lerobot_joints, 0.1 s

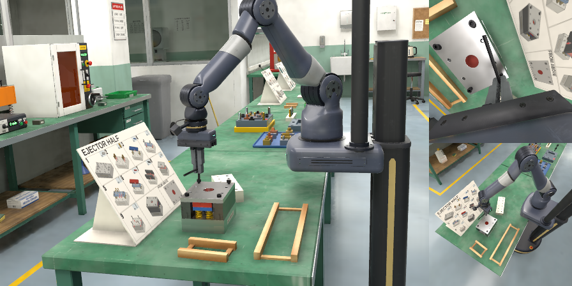R joints -43 48 82 0 50 -36, 418 335 147, 0 0 -100, 98 -18 0, 5. Torso joints 592. Base. Camera 6 1712 531, 25 -95 -21, -97 -24 -5
{"j1.pos": -43.1, "j2.pos": 48.4, "j3.pos": 81.9, "j4.pos": -0.2, "j5.pos": 49.8, "j6.pos": -36.2, "grip.pos": 5, "t1.pos": 592.2, "forward.pos": 0.0, "left.pos": 0.0, "turn_left.pos": 0.0}

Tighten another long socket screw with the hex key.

{"j1.pos": -43.1, "j2.pos": 48.5, "j3.pos": 81.8, "j4.pos": -0.2, "j5.pos": 49.8, "j6.pos": -36.9, "grip.pos": 0, "t1.pos": 592.2, "forward.pos": 0.0, "left.pos": 0.0, "turn_left.pos": 0.0}
